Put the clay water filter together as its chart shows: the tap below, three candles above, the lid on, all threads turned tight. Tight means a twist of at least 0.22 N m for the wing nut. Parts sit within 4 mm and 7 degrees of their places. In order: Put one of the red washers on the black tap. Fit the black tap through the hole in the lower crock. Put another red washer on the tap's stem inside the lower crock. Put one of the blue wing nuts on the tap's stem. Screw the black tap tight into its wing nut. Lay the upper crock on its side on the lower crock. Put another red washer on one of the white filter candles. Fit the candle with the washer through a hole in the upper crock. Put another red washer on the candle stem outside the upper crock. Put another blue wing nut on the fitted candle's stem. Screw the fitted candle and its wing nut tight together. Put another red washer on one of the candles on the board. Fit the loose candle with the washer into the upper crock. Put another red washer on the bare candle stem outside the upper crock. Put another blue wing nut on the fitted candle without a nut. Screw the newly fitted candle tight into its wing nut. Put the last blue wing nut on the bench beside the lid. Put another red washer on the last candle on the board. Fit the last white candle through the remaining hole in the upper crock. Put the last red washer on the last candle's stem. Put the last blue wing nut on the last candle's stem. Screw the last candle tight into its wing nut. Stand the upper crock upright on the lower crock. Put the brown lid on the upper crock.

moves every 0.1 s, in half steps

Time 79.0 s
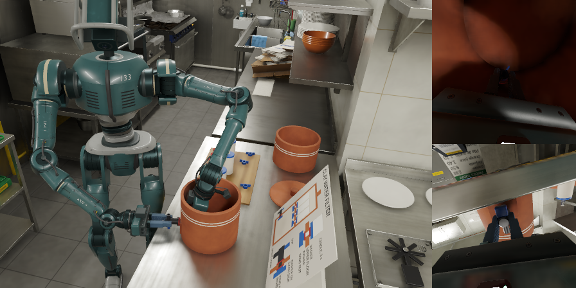C531 R468719483600499498502500600020e355677508 L483718483470596501497500400019e525627542

L503500499
L505500499
hold
hold
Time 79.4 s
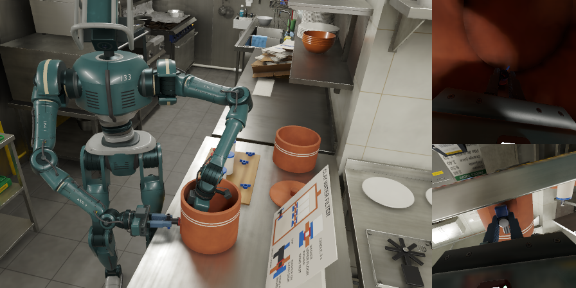C531 R468719483600499498502500600020e355677508 L483718483470596501497500400019e525627542

hold
R500500500462500501500e500500500 L497502501501500510500
R500500500423500501500 L497502501500500521500
R500500500407500501500 L497504501500500523500
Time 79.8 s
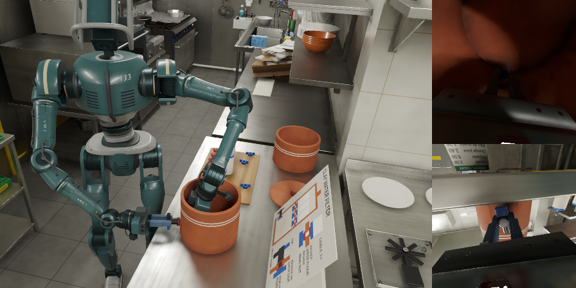C531 R468719483600499498502519598020e355678508 L483719483466594501497500400019e525629543

R500500500406502503500 L497502501500500523500
R498500499407502501500
R499500497411500501500 L500500500500500504500
R500500500444500500500
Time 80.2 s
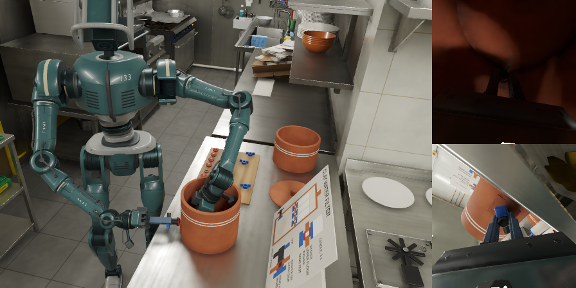C531 R468719483600500499501582558020e354681511 L483719483454589501496500400019e526632545

R502500501479500500500
hold
hold
hold
L496500500
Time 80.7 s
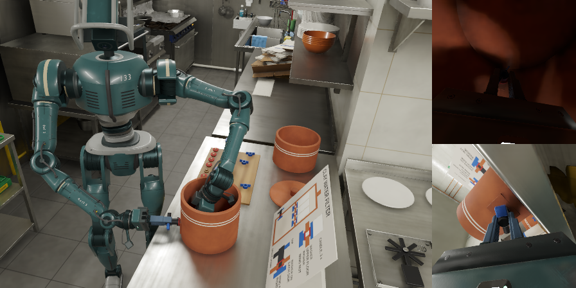C531 R468719483600499499501587550020e354681511 L483719483454589502496500400019e526632545

L491500499
L490500501
L490500501
L491500499
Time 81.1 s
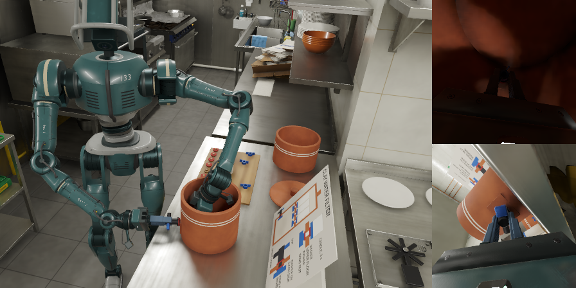C531 R468719483600499499501587550020e354681511 L481719483454589501497500400019e526632545

L488500500
R502500501 L502500501
hold
hold
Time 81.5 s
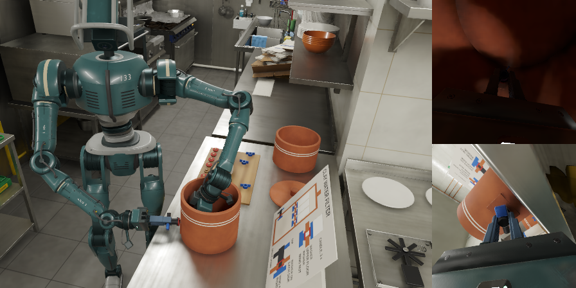C531 R467719483600499499501587550020e354681511 L481719483454589502496500400019e526632545

hold
hold
hold
L498500499500498500500
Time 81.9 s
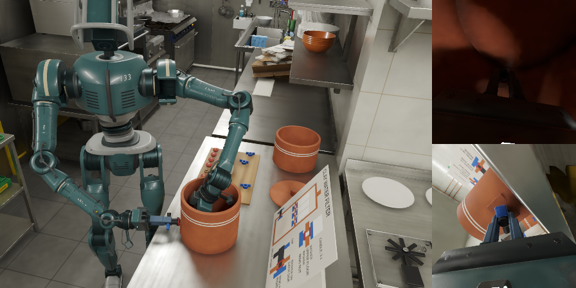C531 R468719483600499499501587550020e354681511 L481719483454589502496500400019e526632545

R500500500504500500500 L497500498
R500500500528500500500
R502500501556500500500
R502500501570498499500
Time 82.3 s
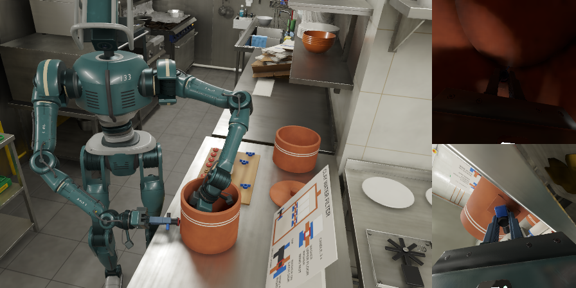C531 R467719483600499498502575567020e354681511 L481719483454589501497500400019e526632545

R502500501570498499500 L497500501502500501500
R502500501570498499500
R502500501572500500500
R502500501570498499500 L498500499
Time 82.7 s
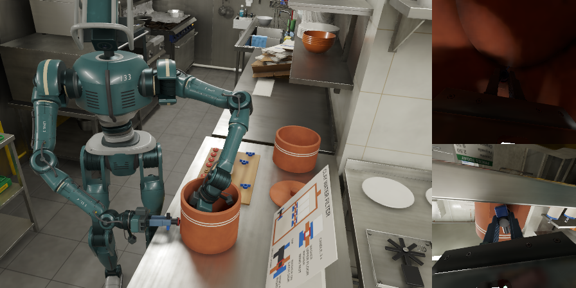C531 R467719483600499499502537593020e354679509 L481719483454589502497501400019e526632544

R502500501566498499500
R502500501541498501500 L503500499
L507500500
R501500503502500501500
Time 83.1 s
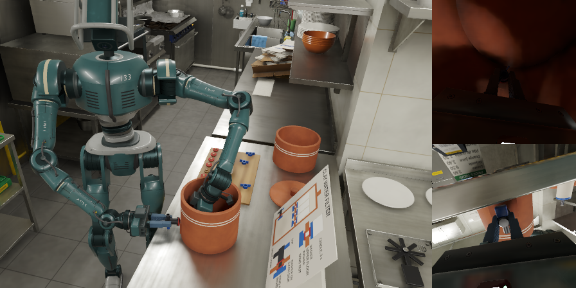C531 R468719483600499499501500600020e355678508 L481719483454589502497501400019e526632544

hold
hold
hold
L504500498
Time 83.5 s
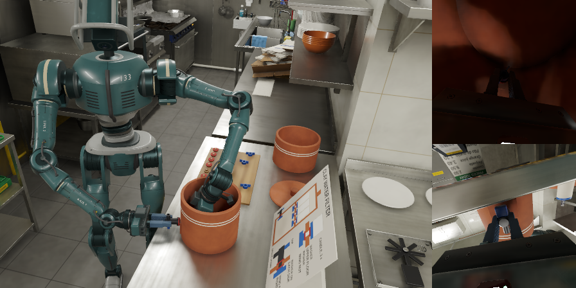C531 R468719483600499498502500600020e355678508 L482719483454589502497501400019e526632545

L505500499
hold
hold
hold
R499500502461498500500e501498498 L501500498499500486500
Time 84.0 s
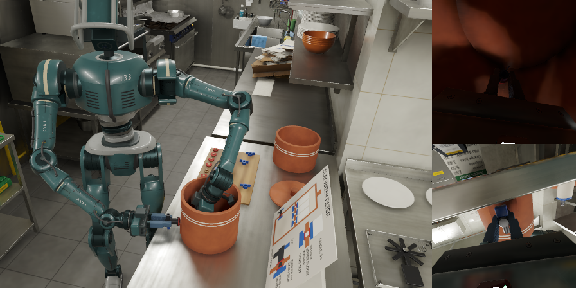C531 R468719483600499498502500600020e355678508 L482719483454589502497501400019e526632545

R500500500423498501500 L503498499498500471500
R500500500407500501500 L501496498499500467500
R500500500407500501500 L501498498499500469500
R500500500407500501500 L501498498499500481500
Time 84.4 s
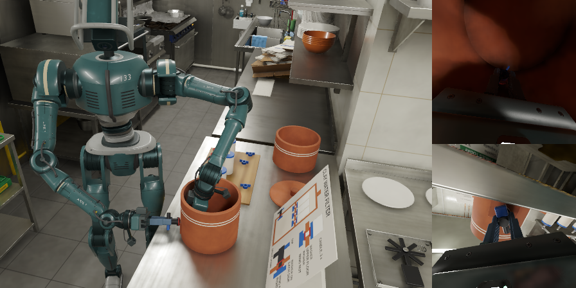C531 R468719483600499499502551586020e354680510 L482718483471596501497501400019e524627541

R500500500411500501500
R500500500444500500500
hold
R500500500497500501500
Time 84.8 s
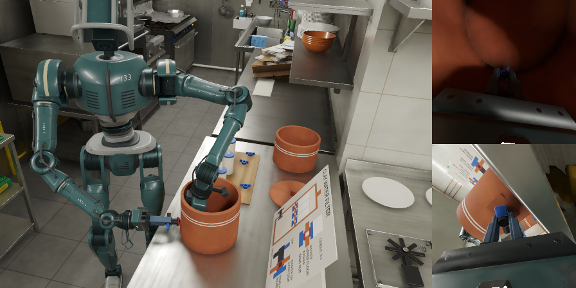C531 R467719483600499499501587550020e354682512 L483718483476597501497500400019e524626541

hold
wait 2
L496500500
L491500499
L488500500501500498500
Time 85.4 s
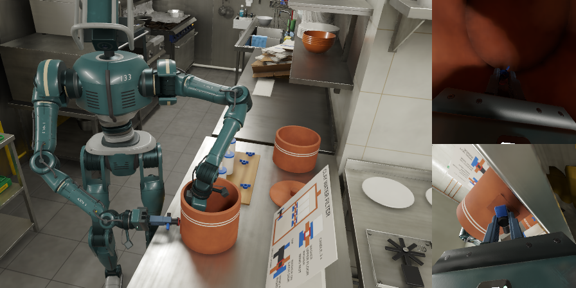C531 R467719483600500499501587550020e354682512 L483718483476597501498500400019e524626541

R500500500 L500500500500500500500
hold
hold
hold
hold
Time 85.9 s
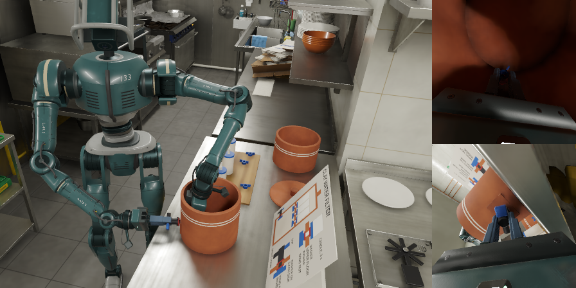C531 R467719483600500499501587550020e354682512 L483718483476597501498500400019e524626541

hold
L500502500499500509500
L500504500500500521500
L500504500500500528500
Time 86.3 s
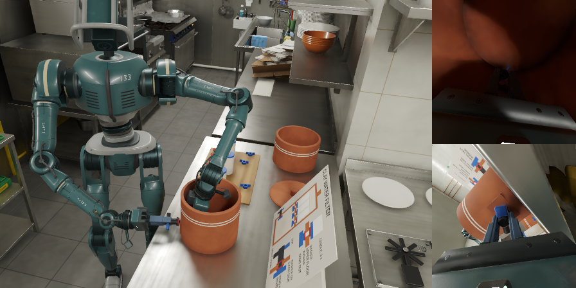C531 R467719483600500499501587550020e354682512 L483719483467594501498500400019e525628542

L500504500500500528500
L500504500500500528500
L500502500499500525500
L500500500500500516500
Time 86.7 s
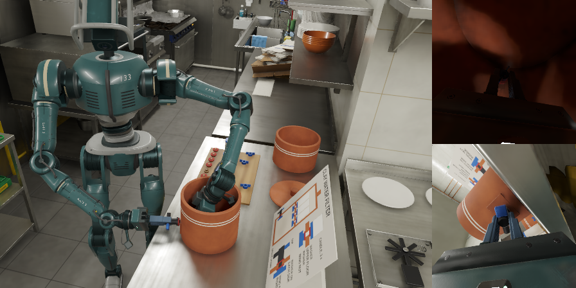C531 R467719483600500499501587550020e354682512 L482719483451587501497500400019e526634546

hold
hold
hold
L500502500
L496502500
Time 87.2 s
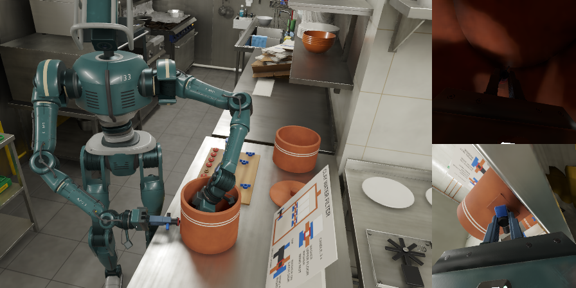C531 R467719483600500499501587550020e354682512 L482719483450586501497500400019e526634545

L492502502501500503500
L490502501
L488500500
L491500499
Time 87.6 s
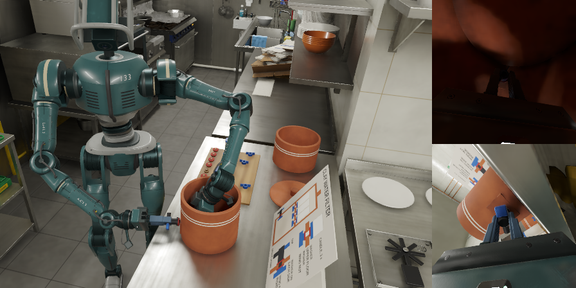C531 R467719483600499499501587550020e354682512 L481719483449586501498500400019e526634545

L500500500
hold
hold
hold
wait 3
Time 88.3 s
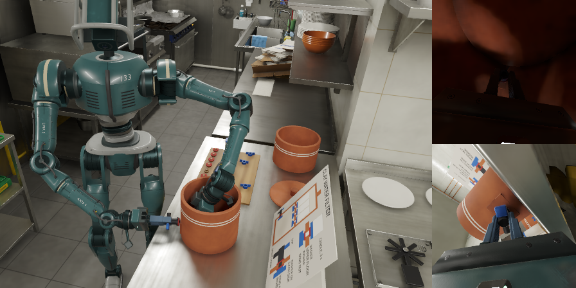C531 R467719483600499499501587550020e354682512 L481719483449586502497500400019e526634545

R500500500504500500500 L496500500499500502500
R500500500530500501500
R500500500556500500500
R500500500568500498500
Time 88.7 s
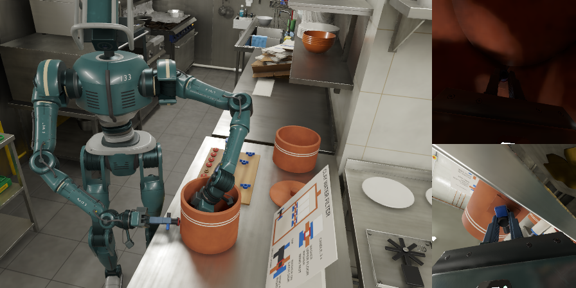C531 R467719483600499499501574567020e354681511 L481719483448586501497500400019e526634545

R500500500570498499500
R499500502572498500500
R501500503572498500500
R501500503570498499500
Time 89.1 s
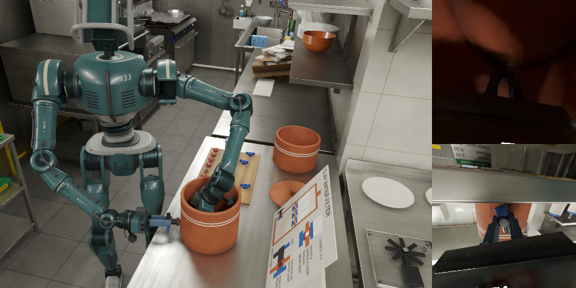C531 R467719483600499499502524597020e354679509 L481719483448586501497500400019e526634545

R501500503564498501500
R501500503541498501500 L500500500
L505500499
L505500499
